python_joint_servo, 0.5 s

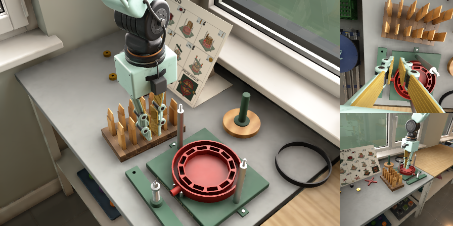R joints -13 36 114 -1 30 -71, 708 159 163, 1 -1 -100, 100 -9 1, 16. Torso joints 158. Base. Camera 319 -409 906, 44 55 -71, 78 -63 -1
arm.servo_j([-0.235, 0.629, 1.986, -0.019, 0.521, -1.233])
arm.gripper.move(0.016)
torso.move(0.158)
base.move(0.000, 0.000, 0.000)

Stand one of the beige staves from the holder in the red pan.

arm.servo_j([-0.377, 0.633, 1.996, 0.009, 0.514, -1.091])
